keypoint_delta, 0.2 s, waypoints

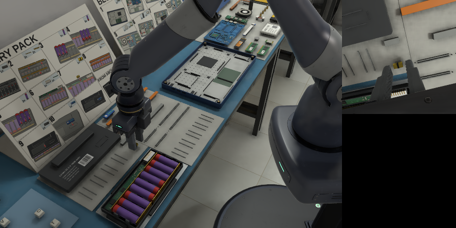R -102 657 608, 0 100 0, 47 0 88, 25. Camera 687, -1 68 74, 100 1 0

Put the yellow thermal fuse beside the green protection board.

R500504500499500499499500499
